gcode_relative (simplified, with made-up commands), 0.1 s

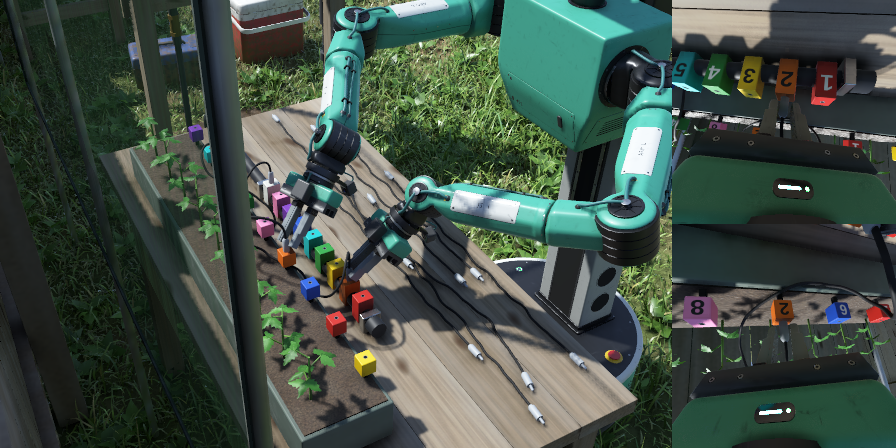R 816 92 158, 66 27 -71, -38 92 0, 19. L 709 158 85, 69 -14 -71, 19 98 -1, 19. Base. Camera 1281 1195 1123, -36 -70 -61, -88 47 -1

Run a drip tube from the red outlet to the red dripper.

T1 G91 G1 X-6.5 Y-3.4 Z2.2 A0.3 B-0.2 C0.0 S25.9
T2 G91 G1 X-7.1 Y1.8 Z4.8 A0.0 B0.0 C0.0 S26.0
